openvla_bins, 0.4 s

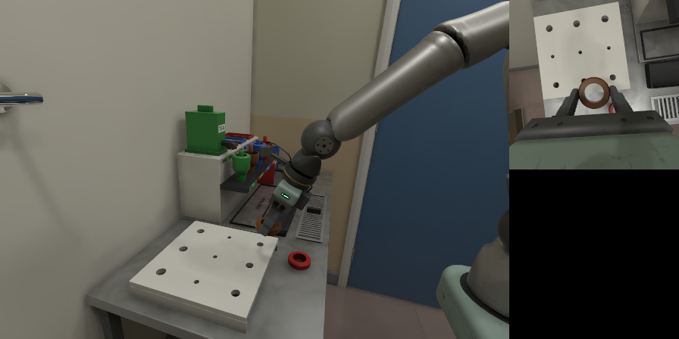R 34 123 567, -43 81 40, 35 -26 90, 58. Base. Camera 437, 3 -95 -31

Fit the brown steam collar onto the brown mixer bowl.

123 62 167 126 131 128 112 128 128 128
